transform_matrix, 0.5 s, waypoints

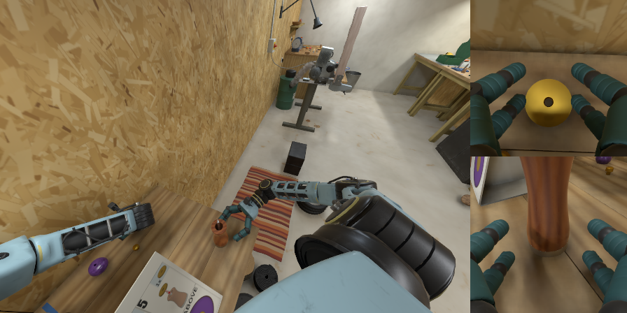R 341 -184 42, -6 96 -29, 100 7 0, 75, tips 19 -46 131, 19 45 131, -19 45 132, -19 -45 131. L 590 131 55, 58 37 -72, 54 -84 0, 43, tips 19 29 131, 19 -30 131, -19 -31 131, -19 31 131. Base. Camera 122 -50 663, 59 -43 -68, -59 -81 0
right matrix: -0.018 0.998 -0.065 0.341 0.287 0.067 0.956 -0.184 0.958 -0.001 -0.288 0.042; gripper: 0.075; thumb: 0.019 -0.046 0.131; index: 0.019 0.045 0.131; middle: -0.019 0.045 0.132; ring: -0.019 -0.045 0.131
left matrix: 0.609 0.537 0.584 0.590 0.389 -0.843 0.371 0.131 0.691 0.001 -0.723 0.055; gripper: 0.043; thumb: 0.019 0.029 0.131; index: 0.019 -0.030 0.131; middle: -0.019 -0.031 0.131; ring: -0.019 0.031 0.131
base: 0.000 0.000 0.000

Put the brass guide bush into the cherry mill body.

right matrix: -0.019 0.998 -0.064 0.340 0.288 0.067 0.955 -0.184 0.958 0.000 -0.288 0.042; middle: -0.019 0.045 0.131
left matrix: 0.690 0.227 0.687 0.541 0.162 -0.974 0.159 0.052 0.705 0.002 -0.709 0.139; index: 0.019 -0.029 0.131; middle: -0.019 -0.024 0.130; ring: -0.019 0.024 0.130
